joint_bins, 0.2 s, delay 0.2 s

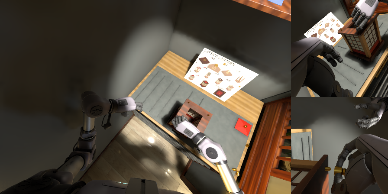R joints -34 37 126 -99 28 66, 347 -179 267, 81 7 -58, 5 98 18, 5, tips 16 30 109, 22 57 110, 5 44 67, -12 42 60, -27 39 54. L joints 4 14 131 -124 100 153, 330 89 323, -4 -18 -98, -51 85 -13, 63, tips 15 -7 124, 24 -86 126, 5 -86 126, -11 -40 66, -27 -38 59. Torso joints 642. Base. Camera 216 7 879, 36 5 -93, 13 -99 0

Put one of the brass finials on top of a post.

128 125 126 132 129 121 0 128 128 128 128 128 128 128 128 128 128 128 128 128 128 128 128 128 128 128 128 128 169 128 128 128 128 128 128 128 128 128 128 128 128 128 128 128 128 128 128 128
